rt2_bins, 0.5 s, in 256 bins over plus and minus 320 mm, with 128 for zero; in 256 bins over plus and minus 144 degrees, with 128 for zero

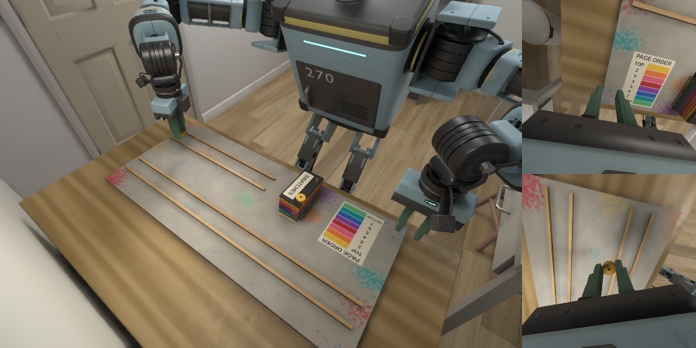R 483 -286 104, 0 -1 -100, -91 -41 1, 23. L 431 332 104, 1 -1 -100, -2 -100 1, 24. Base. Camera 833 277 561, -55 -43 -72, -60 80 -2

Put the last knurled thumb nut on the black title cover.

0 117 184 132 128 128 170 212 128 128 128 128 128 128 199 128 128 128
